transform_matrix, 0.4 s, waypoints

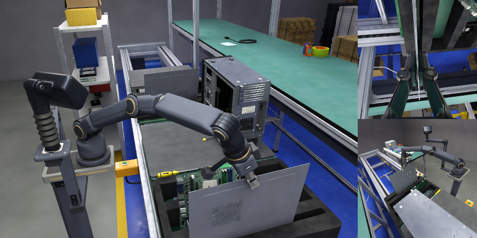R 571 -426 239, 43 12 -90, -6 99 11, 2. Camera 261 -956 742, 18 87 -46, 97 -22 -4
matrix: -0.901 -0.057 0.430 0.571 -0.006 0.993 0.120 -0.426 -0.433 0.105 -0.895 0.239; gripper: 0.002

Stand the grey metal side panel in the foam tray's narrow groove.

matrix: -0.901 -0.055 0.430 0.573 0.003 0.991 0.135 -0.430 -0.433 0.123 -0.893 0.223; gripper: 0.000
